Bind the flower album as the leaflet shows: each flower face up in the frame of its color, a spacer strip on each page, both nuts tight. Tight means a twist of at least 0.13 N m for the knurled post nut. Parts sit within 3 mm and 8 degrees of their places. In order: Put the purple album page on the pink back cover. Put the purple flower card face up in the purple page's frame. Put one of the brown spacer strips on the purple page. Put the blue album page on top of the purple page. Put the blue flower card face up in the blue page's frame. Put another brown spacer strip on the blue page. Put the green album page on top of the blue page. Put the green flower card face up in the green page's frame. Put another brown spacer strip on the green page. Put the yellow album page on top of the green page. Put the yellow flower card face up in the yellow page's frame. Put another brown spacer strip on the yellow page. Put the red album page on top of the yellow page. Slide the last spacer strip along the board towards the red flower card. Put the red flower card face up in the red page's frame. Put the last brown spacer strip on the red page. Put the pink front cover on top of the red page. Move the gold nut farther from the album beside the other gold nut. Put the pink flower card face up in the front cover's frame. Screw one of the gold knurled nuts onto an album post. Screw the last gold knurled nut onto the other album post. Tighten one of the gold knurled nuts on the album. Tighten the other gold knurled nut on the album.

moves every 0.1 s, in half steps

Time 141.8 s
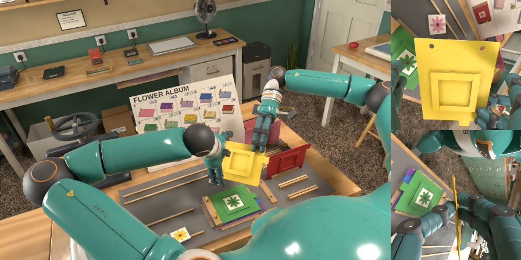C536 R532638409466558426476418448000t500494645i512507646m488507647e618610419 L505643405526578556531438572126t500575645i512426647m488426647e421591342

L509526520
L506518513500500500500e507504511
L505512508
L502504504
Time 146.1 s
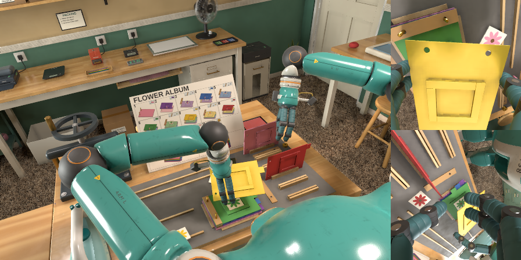C536 R551639423479586454498452412022t500480645i512519646m488519647e628602414 L505661400511596525496475597112t500565647i512437648m488436647e430596356

R541510518531480496500 L497534486474472505500e525504525
R539512517531478496500e527482483 L498534485475472506500
R539512517531478496500 L498534485474472508500
R539512517530478493500 L497530486479474508500
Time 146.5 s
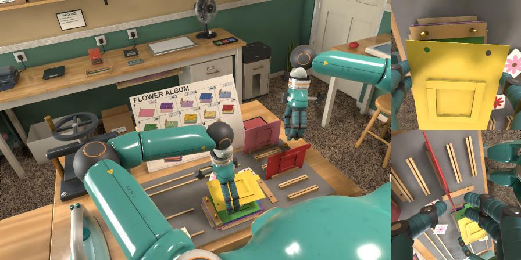C536 R561642428489596475513476404022t500480645i512519646m488519647e633599411 L504670396502600505473495596112t500565647i512437648m488436647e435598361

R540512520529476492500 L496524491484480507500
R538512519529476492500 L499514494491488504500
R539512517527476491500
R534510514524480491500
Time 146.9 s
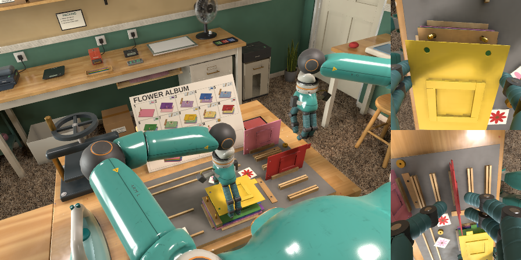C536 R569644432497600491528493404022t500480645i512519646m488519647e639598407 L503672394499600500466500594112t500565647i512437648m488436647e437599363

R524508510518486494500
R513504506509492496500
R505502503504496498500
hold
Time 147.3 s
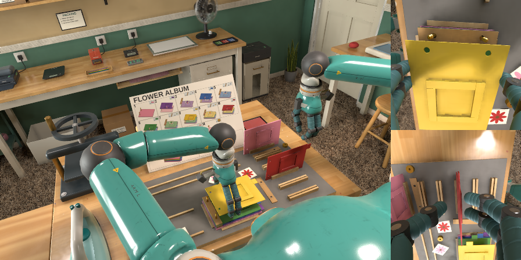C536 R572646433500600500535500406022t500480645i512519646m488519647e641597406 L503672394500600500466500594112t500565647i512437648m488436647e437599363

hold
hold
L495502497
L489504495499500497500
L486506496500500496500
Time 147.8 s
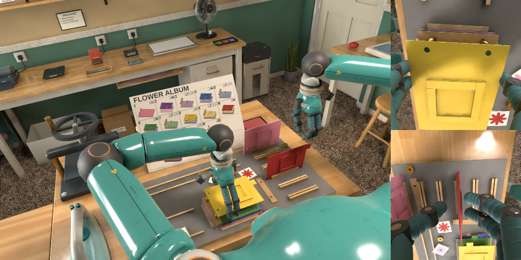C536 R572646433500600500535500406022t500480645i512519646m488519647e641597406 L502673394501600500466501594112t500565647i512437648m488436647e436600362

L489504495502500497500
L493502496
L496502500501500498500
L497504501
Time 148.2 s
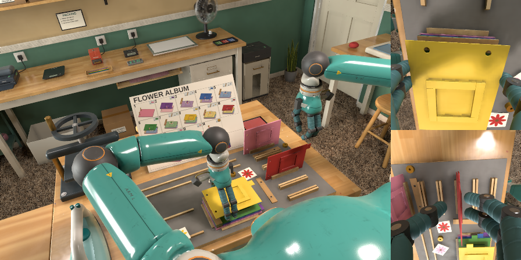C536 R572645433500600500535500406022t500480645i512519646m488519647e641597406 L500673393502600501466500594112t500565647i512437648m488436647e434600360

L500506500
L500506500
L500506500
L500508500
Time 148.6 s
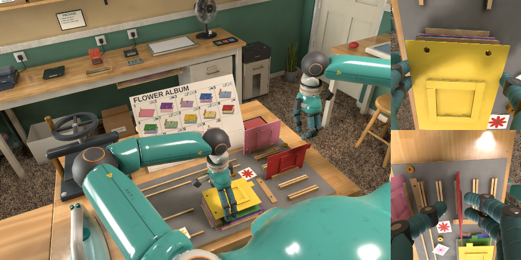C536 R572645433500600500535500406022t500480645i512519646m488519647e641597406 L500674393502600501466500594112t500565647i512437648m488436647e433601360

L500510500
L500514500
L500520500
L500522500
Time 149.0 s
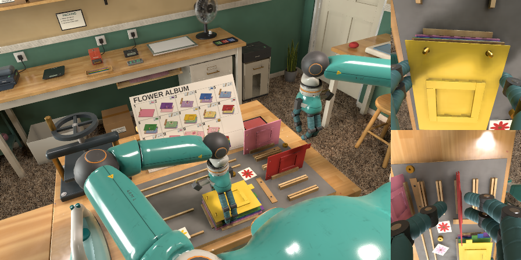C536 R572646433500600500535500406022t500480645i512519646m488519647e641597406 L500678393502600501466500594112t500565647i512437648m488436647e433603361

L500520500
L500512500
hold
L500500500
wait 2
Lt500495501i500505501m500505501
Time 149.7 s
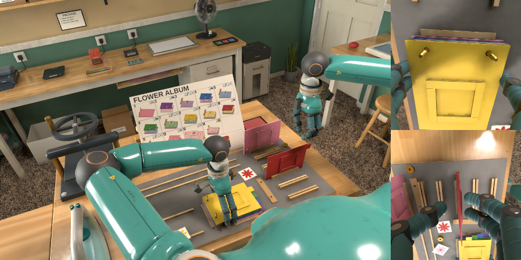C536 R572645433500600500535500406022t500480645i512519646m488519647e641597406 L500680393502600501466500594112t500565647i512436648m488436647e434605361

Lt500499500i500501500m500501500
Lt500501500i500499500m500499500
Lt500502500i500498500m500497500
Lt500503500i500496500m500496500
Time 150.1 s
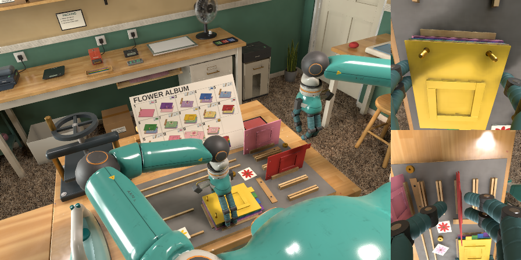C536 R572646433500600500535500406022t500480645i512519646m488519647e641597406 L500680393502600501466500594114t500567646i512435647m488435647e434605361

Lt500505500i500495500m500496500
Lt500506500i500495500m500495500
Li500496500m500496500
hold
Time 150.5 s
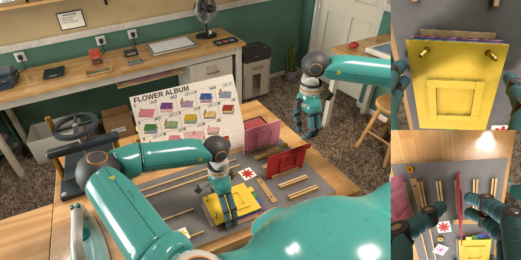C536 R572645433500600500535500406022t500480645i512519646m488519647e641597406 L500680393502600501466500594126t500574646i512428647m488428647e434605361

Lm500499500
L500496500i500499500
L500478500t500500499
L500458500
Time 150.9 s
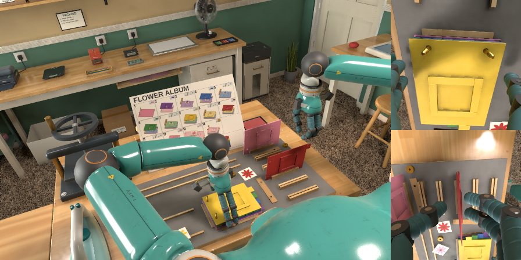C536 R572646433500600500535500406022t500480645i512519646m488519647e641597406 L500679393502600501466500594126t500574646i512427647m488427647e433604361

L500450500
L500456500
L500474500
hold
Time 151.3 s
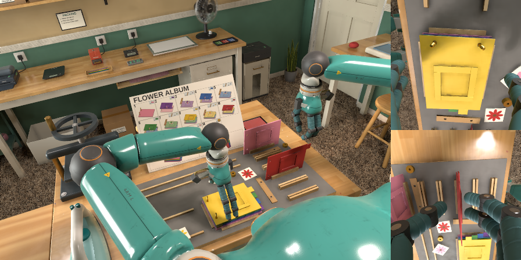C536 R572646433500600500535500406022t500480645i512519646m488519647e641597406 L500670393502600501466500594126t500574645i512427647m488427647e433599360

hold
hold
L485502493497498501500t500494500i500504499m500504499
L470506484494498499500t500487500i500511499m500511499
L445510471489498498500t500488500i500511499m500511499e459502460
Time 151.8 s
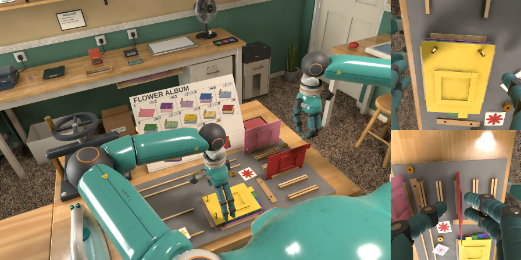C536 R572646433500600500535500406022t500480645i512519646m488519647e641597406 L497670392503600499465502594118t500568646i512432647m488433647e431599358

L426514459486496496500t500491500i500511500m500511500e449502445
L415516455483494497500t500494500i500512500m500512500
L413518454482496496500t500495500i500512500m500513500
L415516455482496496500t500495500i500512500m500512500
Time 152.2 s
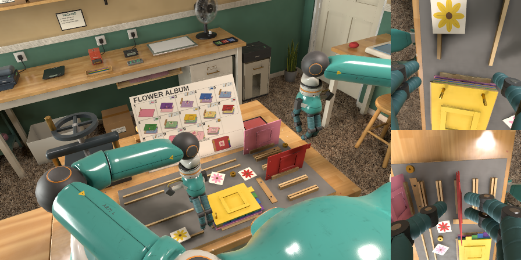C536 R572645433500600500535500406022t500480645i512519646m488519647e641597406 L481674382506599487463514592093t500557646i512447647m488448647e419601344

L421516456483496497500t500494500i500512496m500512495
L439512465487496499500t500493500i500512492m500512490
L460508478491498499500t500492500i500509492m500507494
L480504490t500491497i500505493m500504493
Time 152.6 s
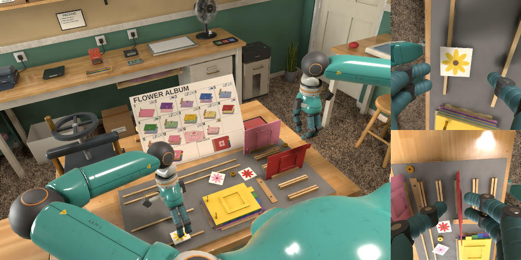C536 R572645433500600500535500406022t500480645i512519646m488519647e641597406 L467676374509597478461524589070t500550646i512462640m488463639e413602334

Lt500490493i500504493m500504494
Lt500491490
L500500500t500495493
Lt500496494m500500499
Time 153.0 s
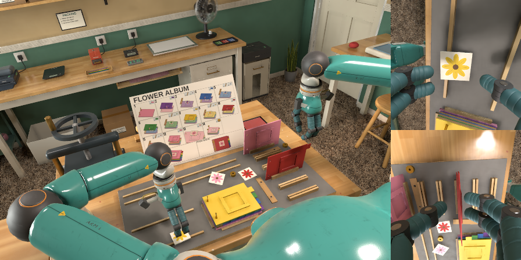C536 R572646433500600500535500406022t500480645i512519646m488519647e641597406 L467676374508597478461524589055t500539638i512466633m488467633e413602333

Lt500497496
L500504500t500498500i500501500m500501500
L502512497t500498502i500503499m500503499
L504524493501500503500t500500499i500499500m500499500
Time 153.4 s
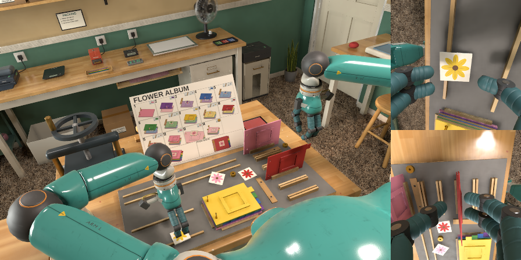C536 R572645433500600500535500406022t500480645i512519646m488519647e641597406 L467677374508597478461524589051t500535635i512467633m488467633e413603333

L506534490i500499500m500499500
L505538491502500501500t500500497
L504532493
L501524494e501504503
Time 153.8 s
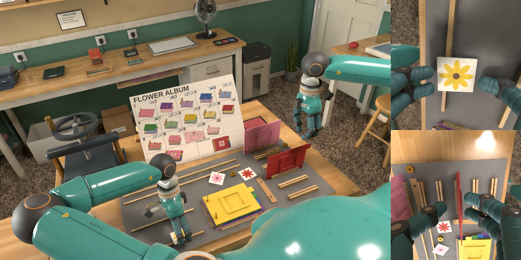C536 R572646433500600500535500406022t500480645i512519646m488519647e641597406 L468685372507597478461523589051t500535632i512466633m488467633e412606334

L500514496
L501508498
Lt500501501
hold
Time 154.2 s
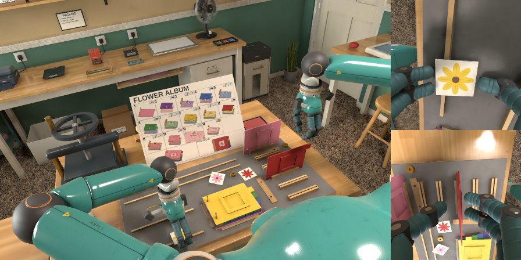C536 R572645433500600500535500406022t500480645i512519646m488519647e641597406 L468686372507598479461522589050t500534630i512466633m488467633e413606334

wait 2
L502506497t500499500i500503498m500502498
L502508497t500496499i500505498m500505498
hold
Lt500496500i500504499m500504499
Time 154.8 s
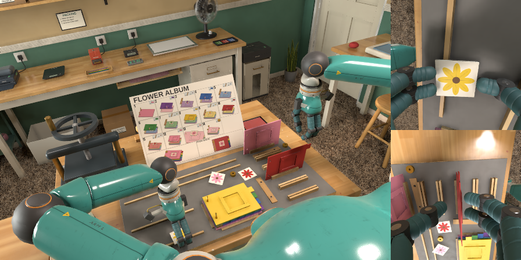C536 R572646433500600500535500406022t500480645i512519646m488519647e641597406 L468686372507598480460521589045t500532629i512470631m488470631e413606334

L500506496i500505500m500505500
Lt500500501i500502499m500502499
Lt500498501i500502499m500502499
hold
Lt500496500i500503500m500503500
Lt500496499
hold
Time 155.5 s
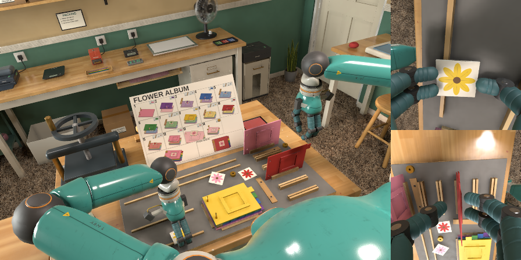C536 R572646433500600500535500406022t500480645i512519646m488519647e641597406 L468686372507598480461522589043t500532629i512472630m488472631e413606334

hold
R501514498 L500502496
R499530497 L502494497
R500544496 L506484499
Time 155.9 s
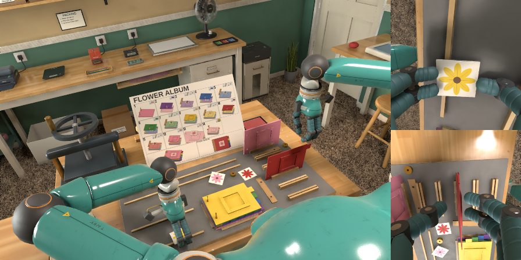C536 R572649433500600500535500406022t500480645i512519646m488519647e641598406 L468686371507597479461522589043t500532629i512472631m488472631e413606334

R502548497 L511472505502500501500
R503544499 L532452517503500502500
R500534500 L554436531506502501500
R500524500 L574444541508504502500
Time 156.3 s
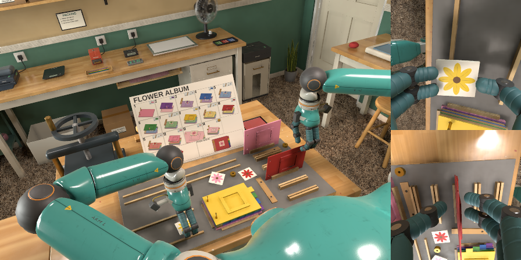C536 R572657433500600500535500406022t500480645i512519646m488519647e642602406 L474676375506598481461519590043t500532629i512472631m488472631e415602339

R500516500 L584462547511504502500
L592480552512504503500e562488578
L597496553512504503500e572492582
L597514553512504503500
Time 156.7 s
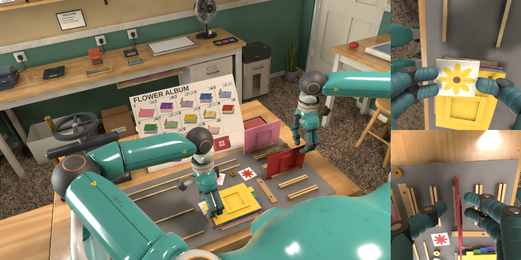C536 R572659433500600500535500406022t500480645i512519646m488519647e642602406 L491671385503599489463512592043t500532629i512472631m488472631e428599355

L592528549512504503500
L575530542512504503500
L555530529508502502500
L530520516504502500500
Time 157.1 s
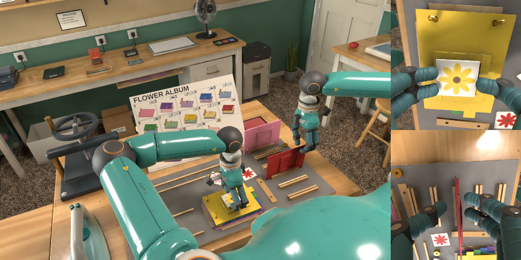C536 R572659433500600500535500406022t500480645i512519646m488519647e642602406 L509677394500600496466504594043t500532629i512472631m488472631e443603368

hold
hold
hold
Rt500504500i500497500m500495500 L497502501503500499500
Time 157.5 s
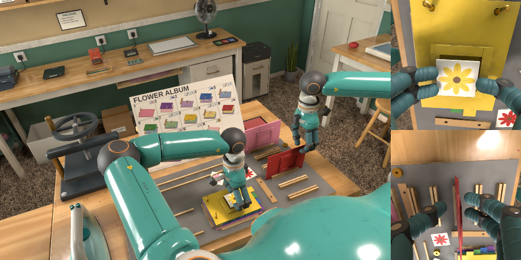C536 R572659433500600500535500406022t500480645i512519646m488519647e642602406 L511678396500600497466502594043t500532629i512472631m488472631e444604369

Rt500505500i500496500 L496506502
Rt500505500i500496500m500494500 L493508503
Rt500505500i500496500m500494500 L495510504
Rt500505500i500496500m500494500 L497508501502502501500
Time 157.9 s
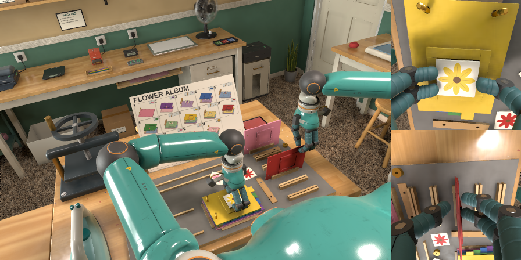C536 R572659433500600500535500406011t500485645i512515646m488513647e642602406 L510680396501600499466501594043t500532629i512472631m488472631e443604368

Rt500505500i500496500m500494500 L500506500
Rt500505500i500496500m500494499 L500502500500500500500
Rt500505500i500496500m500495499
Rt500505500i500496500m500496500
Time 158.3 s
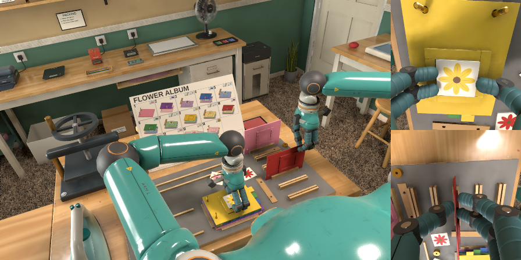C536 R572659433500600500535500406002t500490646i512511646m488507647e642602406 L510681396500600499467501594043t500532629i512472631m488472631e443605368

Rt500499500i500495500m500499500
Ri500495500
Rt500505498i500499499m500496498
Rt500516493i500494496m500490495
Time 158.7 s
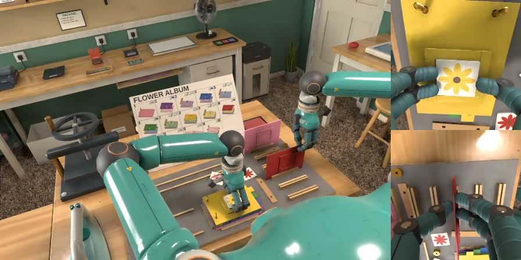C536 R572659433500600500535500406000t500490646i512506647m488507647e642602406 L510681396500600499467501594043t500532629i512472631m488472631e443605368

Rt500524488i500488493m500483492 L502500501
Rt500524486i500484492m500480490
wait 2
Ri500484492
hold
R500496500 L501502498t500498500i500501500m500501500
